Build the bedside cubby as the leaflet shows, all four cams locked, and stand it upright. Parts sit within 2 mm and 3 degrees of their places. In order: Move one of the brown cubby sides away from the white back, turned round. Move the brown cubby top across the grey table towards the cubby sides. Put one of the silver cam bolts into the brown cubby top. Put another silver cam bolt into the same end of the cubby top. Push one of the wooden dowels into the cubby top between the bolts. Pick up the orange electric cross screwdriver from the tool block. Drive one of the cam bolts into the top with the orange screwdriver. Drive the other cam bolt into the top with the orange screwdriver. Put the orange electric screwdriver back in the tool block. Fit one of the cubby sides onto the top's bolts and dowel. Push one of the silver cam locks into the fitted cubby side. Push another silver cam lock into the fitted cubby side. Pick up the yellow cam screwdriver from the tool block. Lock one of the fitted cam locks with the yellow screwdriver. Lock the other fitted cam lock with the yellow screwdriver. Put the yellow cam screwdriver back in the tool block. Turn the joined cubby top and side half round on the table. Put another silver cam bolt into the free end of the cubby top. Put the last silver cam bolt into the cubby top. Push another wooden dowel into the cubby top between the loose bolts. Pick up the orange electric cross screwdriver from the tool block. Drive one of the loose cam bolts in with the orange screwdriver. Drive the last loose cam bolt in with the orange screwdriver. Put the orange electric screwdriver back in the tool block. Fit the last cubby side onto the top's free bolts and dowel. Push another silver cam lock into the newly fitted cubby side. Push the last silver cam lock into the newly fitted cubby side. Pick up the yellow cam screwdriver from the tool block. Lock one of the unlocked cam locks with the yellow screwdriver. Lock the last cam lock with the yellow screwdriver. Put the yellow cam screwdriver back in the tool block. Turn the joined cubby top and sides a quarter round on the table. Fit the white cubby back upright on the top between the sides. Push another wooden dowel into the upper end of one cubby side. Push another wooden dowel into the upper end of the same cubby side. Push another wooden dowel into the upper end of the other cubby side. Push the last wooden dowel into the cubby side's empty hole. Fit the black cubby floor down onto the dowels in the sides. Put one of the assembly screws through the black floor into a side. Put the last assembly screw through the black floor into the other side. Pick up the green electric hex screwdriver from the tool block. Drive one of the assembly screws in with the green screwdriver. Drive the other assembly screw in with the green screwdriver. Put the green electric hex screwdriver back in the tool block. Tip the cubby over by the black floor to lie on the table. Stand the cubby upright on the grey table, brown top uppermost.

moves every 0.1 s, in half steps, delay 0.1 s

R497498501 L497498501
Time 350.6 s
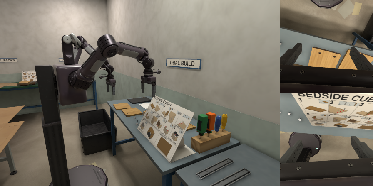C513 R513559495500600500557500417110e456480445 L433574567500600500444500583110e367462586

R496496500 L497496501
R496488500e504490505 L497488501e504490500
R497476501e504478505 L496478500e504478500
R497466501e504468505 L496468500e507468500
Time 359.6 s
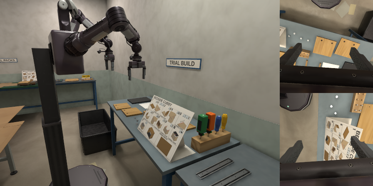C513 R494534510500600500583500556110e469449442 L434522567500600500444500583110e368410587

hold
hold
R493496500
R492496502
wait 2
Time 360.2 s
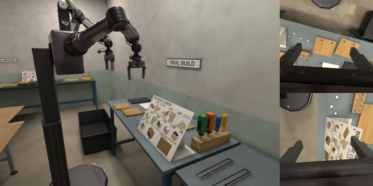C513 R493534510500600500583500556110e469449442 L433522567500600500444500583110e368410587

hold
L495500504500492500500e506506513
L495500508500482500500e507514530
L491500514500474500500e507520545
L491502518500466500500e507522545
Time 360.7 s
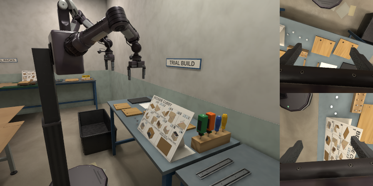C513 R493534510500600500583500556110e469449442 L433522567500600500438500579110e368411590

L491504518500464500500e507524545
L491502518501464498500e505522536
L489502517501464498500
L489502517500462500500
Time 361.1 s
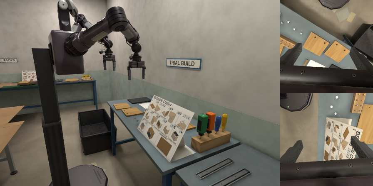C513 R493534511500600500583500556110e469449442 L432523572500600500420500560110e368416600

L489502517500462500500
L491502518500464500500e504522531
L491502518500464500500e503524533
L492502521500464500500
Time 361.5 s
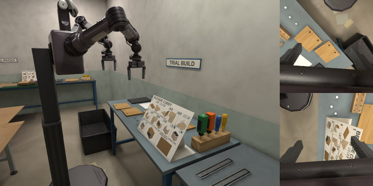C513 R493534510500600500583500556110e469449442 L431523575500600500406500535110e367419605

L491502518500464500500
L489502517500464500500
L489502517500464500500
L489502517500462500500
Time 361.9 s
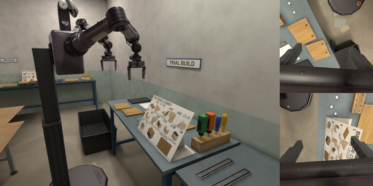C513 R493534511500600500583500556110e469449442 L429524579500600500400500507110e366422610

L491502518501462498500
L491502518501464498500
L491502518500464500500
L491502518500464500500
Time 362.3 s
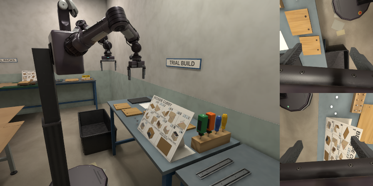C513 R493534510500600500583500556110e469449442 L428525583500600500402500478110e364424613

L491502518500464500500
L489502517500464500500
L489502517500464500500e497504505
L491502518500464500500
